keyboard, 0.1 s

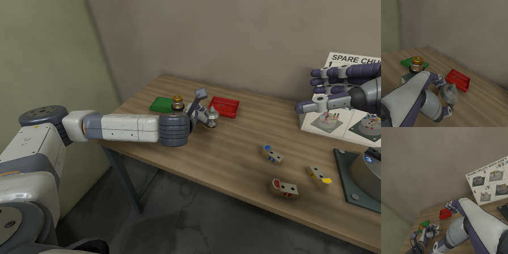R 193 136 236, -72 42 56, 61 -1 79, 96, tips 15 -12 123, 21 106 124, 4 106 125, -13 107 122, -28 104 102. L 67 378 458, 73 59 34, 42 0 -91, 44, tips 13 -18 124, 24 -76 125, 6 -76 125, -10 -42 57, -22 -42 51. Camera 1320, 0 68 74, 100 0 0

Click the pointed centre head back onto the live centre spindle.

L> a14 r17 w8 q2 x15
